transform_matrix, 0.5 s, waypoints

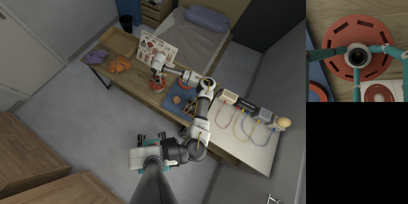R 647 -110 890, 0 0 -100, 97 25 0, 48, tips 0 -29 198, 27 17 199, -26 15 199. Base. Camera 77 -12 1833, 36 -3 -93, -10 -100 0
matrix: -0.252 0.968 0.002 0.647 0.968 0.252 -0.002 -0.110 -0.002 0.001 -1.000 0.890; gripper: 0.048; thumb: 0.000 -0.029 0.198; index: 0.027 0.017 0.199; middle: -0.026 0.015 0.199
base: 0.000 0.000 0.000

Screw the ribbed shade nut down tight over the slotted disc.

matrix: 0.842 0.540 -0.002 0.647 0.540 -0.842 -0.002 -0.107 -0.002 0.000 -1.000 0.889; gripper: 0.034; thumb: 0.000 0.001 0.188; index: -0.012 -0.008 0.183; middle: 0.013 -0.006 0.183
